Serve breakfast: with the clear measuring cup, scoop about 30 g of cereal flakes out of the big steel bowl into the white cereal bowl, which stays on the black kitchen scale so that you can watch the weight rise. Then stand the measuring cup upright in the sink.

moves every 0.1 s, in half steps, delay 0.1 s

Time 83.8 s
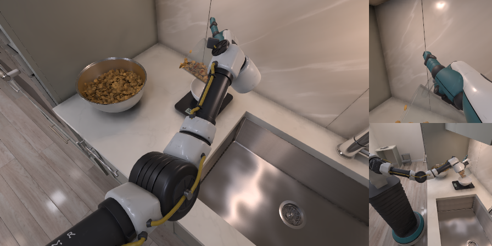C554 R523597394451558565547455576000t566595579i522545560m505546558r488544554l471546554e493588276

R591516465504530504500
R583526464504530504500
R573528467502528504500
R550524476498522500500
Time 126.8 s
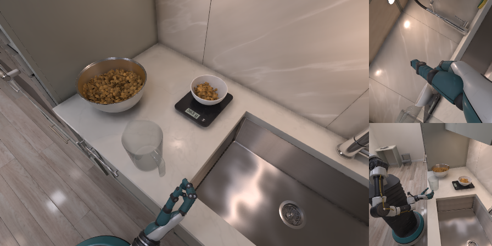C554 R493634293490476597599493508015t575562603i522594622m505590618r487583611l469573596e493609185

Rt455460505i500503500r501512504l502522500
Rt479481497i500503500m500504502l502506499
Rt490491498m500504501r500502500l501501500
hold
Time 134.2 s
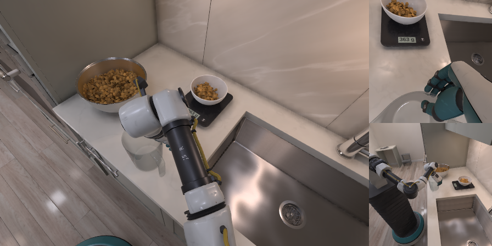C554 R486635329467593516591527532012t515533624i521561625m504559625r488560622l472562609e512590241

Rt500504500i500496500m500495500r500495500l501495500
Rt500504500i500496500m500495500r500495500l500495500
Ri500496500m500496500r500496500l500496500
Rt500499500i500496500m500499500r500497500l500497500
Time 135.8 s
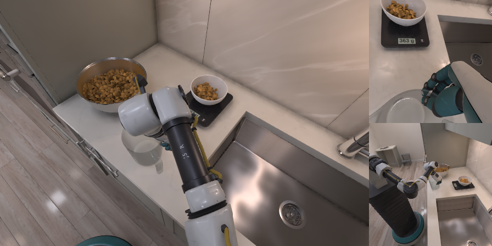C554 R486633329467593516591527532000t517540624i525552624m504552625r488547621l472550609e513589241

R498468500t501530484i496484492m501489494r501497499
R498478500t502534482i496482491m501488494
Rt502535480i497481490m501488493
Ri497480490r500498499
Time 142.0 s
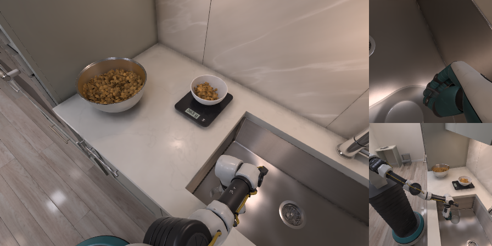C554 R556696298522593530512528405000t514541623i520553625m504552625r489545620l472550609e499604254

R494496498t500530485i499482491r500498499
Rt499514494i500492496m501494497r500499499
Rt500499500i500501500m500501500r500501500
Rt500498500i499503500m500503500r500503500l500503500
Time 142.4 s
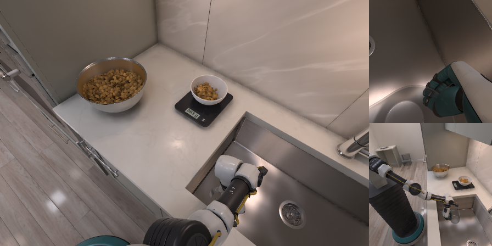C554 R555696298522593530512528405000t515540624i521553625m504552625r488545620l472550609e499604254

Rt499496500i500504500m500505500r500505500l500505500
Rt499488500i500514500m500517501r500517501l500517500
R496494498t500484500i500514500m500514500r500521502l500518500
Rt500486500i500510501
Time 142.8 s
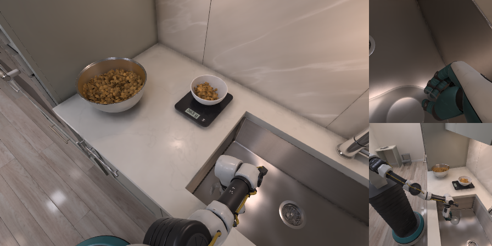C554 R555696298522593530513528405015t514532624i521562625m504562625r488555620l472560609e499604254

Rt500495500m500503500r499509501l500507500
Rt500501500l500503500
hold
hold
hold
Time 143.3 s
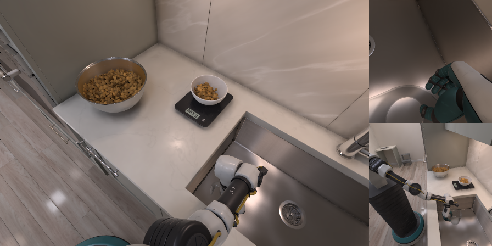C554 R555696298522593530513528405029t515525624i521569626m504569625r487569622l472571609e499604254

R498486498
R498474498
R496458498
R496440498
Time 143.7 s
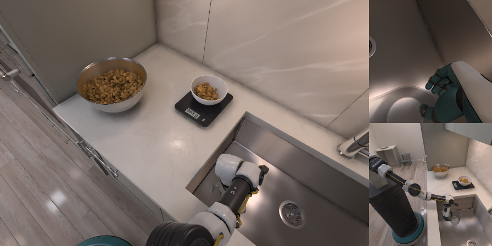C554 R555693299522593530512528405029t515525624i521569626m504569625r487569622l472571609e500604252

R496424498
R498410498
R498398498
R498388500
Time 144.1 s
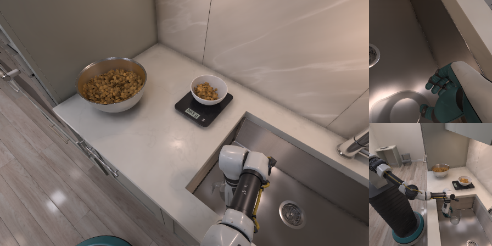C554 R555677298523593530513528405029t515525624i521569626m504569625r487569622l472571609e507599243

R496386500
R498384500
R500392500
R500404500
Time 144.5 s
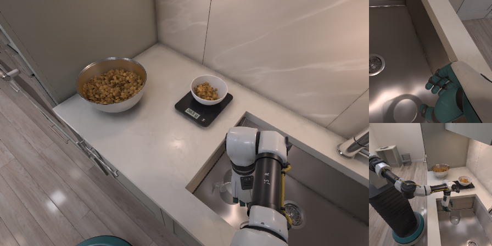C554 R555653298523593530513528405029t515525624i521569626m504569625r487569622l472571609e516583237

R498422500
R498440498
R496464498
hold
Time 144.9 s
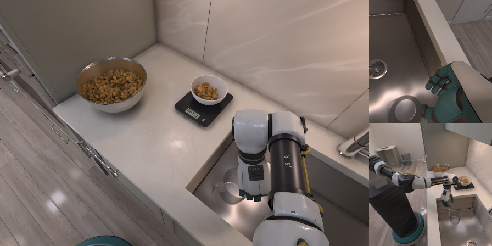C554 R555639298523593530513528405029t515525624i521569626m504569625r487569622l472571609e520567237

R498494498
hold
hold
hold
hold
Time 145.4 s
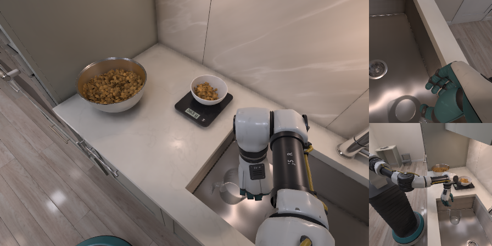C554 R555638299522593530512528405029t515525624i521569626m504569625r487569622l472571609e520565237

R496496496
hold
hold
hold
hold
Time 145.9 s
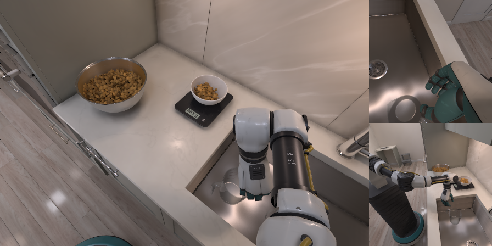C554 R555638298522593530513528405029t515525624i521569626m504569625r487569622l472571609e520564237

hold
hold
hold
hold
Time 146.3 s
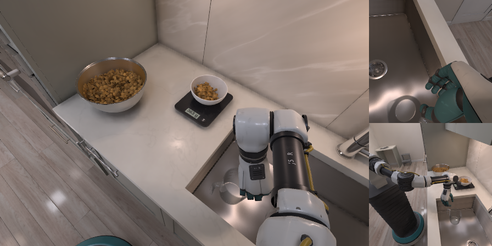C554 R555638298522593530513528405029t515525624i521569626m504569625r487569622l472571609e520564237

hold
hold
hold
hold
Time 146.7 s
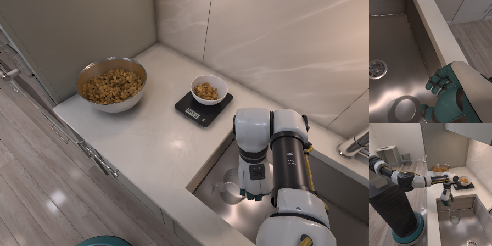C554 R555639298522593530512528405029t515525624i521569626m504569625r487569622l472571609e520564237

done
